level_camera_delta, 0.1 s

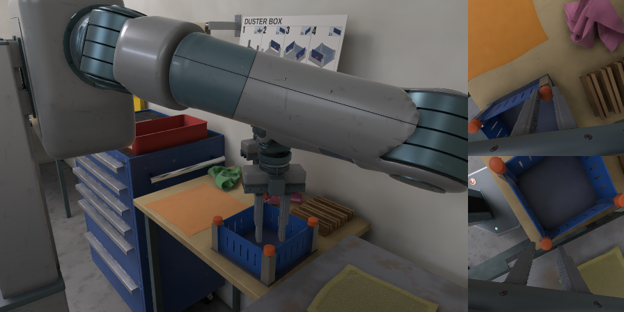R 85 444 663, 0 100 0, 100 0 9, 41. L 89 463 918, 1 100 0, 91 -1 43, 25. Base. Camera 1428, 0 36 93, 100 -1 0

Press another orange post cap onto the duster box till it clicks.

R500500500500500500500 L501501500500500500490 B500500500
